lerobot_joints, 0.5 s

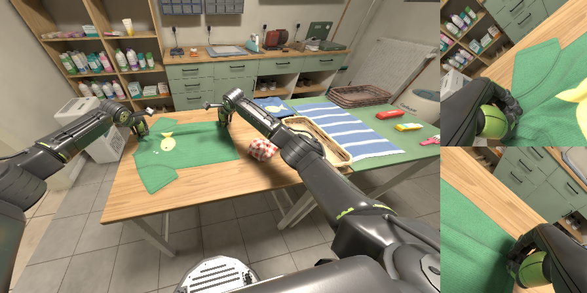R joints 69 18 -54 59 38 -70 31, 696 -156 16, 0 -1 -100, 100 1 0, 0, tips 16 45 121, 20 60 125, 4 57 124, -12 55 122, -28 57 109. L joints 80 30 -79 61 59 -58 35, 693 221 15, 1 0 -100, -100 0 -1, 0, tips 15 -52 118, 23 -55 125, 4 -54 123, -12 -53 122, -28 -55 109. Torso joints 299. Base. Head -12 45. Camera 103 -16 470, 69 -15 -71, -21 -98 0
{"right_j1.pos": 69.4, "right_j2.pos": 18.2, "right_j3.pos": -54.4, "right_j4.pos": 58.5, "right_j5.pos": 38.5, "right_j6.pos": -70.0, "right_j7.pos": 31.0, "right_grip.pos": 0, "right_thumb_x.pos": 15.9, "right_thumb_y.pos": 45.2, "right_thumb_z.pos": 121.3, "right_index_x.pos": 20.5, "right_index_y.pos": 59.5, "right_index_z.pos": 124.7, "right_middle_x.pos": 4.5, "right_middle_y.pos": 56.5, "right_middle_z.pos": 123.8, "right_ring_x.pos": -12.2, "right_ring_y.pos": 55.3, "right_ring_z.pos": 121.7, "right_little_x.pos": -27.9, "right_little_y.pos": 57.2, "right_little_z.pos": 109.1, "left_j1.pos": 80.1, "left_j2.pos": 30.4, "left_j3.pos": -79.4, "left_j4.pos": 60.7, "left_j5.pos": 59.3, "left_j6.pos": -58.5, "left_j7.pos": 35.4, "left_grip.pos": 0, "left_thumb_x.pos": 15.2, "left_thumb_y.pos": -52.3, "left_thumb_z.pos": 118.4, "left_index_x.pos": 22.9, "left_index_y.pos": -55.2, "left_index_z.pos": 124.5, "left_middle_x.pos": 4.3, "left_middle_y.pos": -53.7, "left_middle_z.pos": 123.0, "left_ring_x.pos": -12.2, "left_ring_y.pos": -53.5, "left_ring_z.pos": 121.7, "left_little_x.pos": -27.6, "left_little_y.pos": -55.4, "left_little_z.pos": 109.5, "t1.pos": 299.4, "forward.pos": 0.0, "left.pos": 0.0, "turn_left.pos": 0.0, "pan.pos": -11.9, "tilt.pos": 45.0}

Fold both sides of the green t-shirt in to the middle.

{"right_j1.pos": 69.4, "right_j2.pos": 18.1, "right_j3.pos": -54.5, "right_j4.pos": 58.3, "right_j5.pos": 38.5, "right_j6.pos": -69.9, "right_j7.pos": 30.9, "right_grip.pos": 0, "right_thumb_x.pos": 19.0, "right_thumb_y.pos": 70.1, "right_thumb_z.pos": 108.2, "right_index_x.pos": 19.8, "right_index_y.pos": 42.3, "right_index_z.pos": 117.6, "right_middle_x.pos": 4.9, "right_middle_y.pos": 48.6, "right_middle_z.pos": 121.0, "right_ring_x.pos": -12.2, "right_ring_y.pos": 53.7, "right_ring_z.pos": 121.7, "right_little_x.pos": -27.9, "right_little_y.pos": 55.9, "right_little_z.pos": 109.1, "left_j1.pos": 80.0, "left_j2.pos": 30.3, "left_j3.pos": -79.5, "left_j4.pos": 60.5, "left_j5.pos": 59.3, "left_j6.pos": -58.4, "left_j7.pos": 35.3, "left_grip.pos": 0, "left_thumb_x.pos": 14.9, "left_thumb_y.pos": -46.7, "left_thumb_z.pos": 124.6, "left_index_x.pos": 20.7, "left_index_y.pos": -48.1, "left_index_z.pos": 125.2, "left_middle_x.pos": 4.3, "left_middle_y.pos": -49.1, "left_middle_z.pos": 125.9, "left_ring_x.pos": -12.2, "left_ring_y.pos": -46.9, "left_ring_z.pos": 121.8, "left_little_x.pos": -27.6, "left_little_y.pos": -49.4, "left_little_z.pos": 109.5, "t1.pos": 299.3, "forward.pos": 0.0, "left.pos": 0.2, "turn_left.pos": 0.0, "pan.pos": -12.0, "tilt.pos": 45.0}
